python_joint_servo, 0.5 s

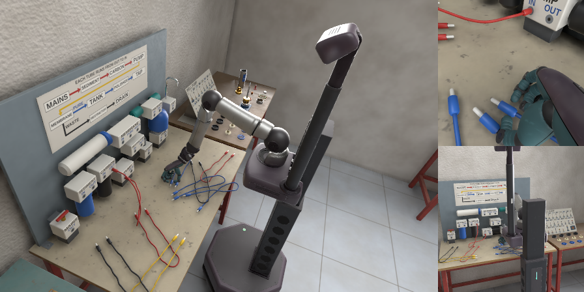R joints 5 78 -4 88 -80 -46 64, 531 92 -3, -23 44 -87, 89 46 0, 13, tips 19 26 107, 18 65 108, 6 44 74, -10 41 66, -21 39 60. Torso joints 778. Base. Camera 39 1081 1161, 20 -76 -62, -92 -36 14
arm.servo_j([0.085, 1.354, -0.076, 1.543, -1.404, -0.805, 1.122])
arm.gripper.move(0.013)
arm.move_thumb(0.019, 0.026, 0.107)
arm.move_index(0.018, 0.065, 0.108)
arm.move_middle(0.006, 0.044, 0.074)
arm.move_ring(-0.010, 0.041, 0.066)
arm.move_little(-0.021, 0.039, 0.060)
torso.move(0.778)
base.move(0.000, 0.000, 0.000)

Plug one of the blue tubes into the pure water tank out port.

arm.servo_j([0.090, 1.364, -0.073, 1.535, -1.410, -0.820, 1.106])
arm.gripper.move(0.009)
arm.move_thumb(0.017, 0.026, 0.106)
arm.move_index(0.019, 0.056, 0.108)
arm.move_little(-0.021, 0.040, 0.060)
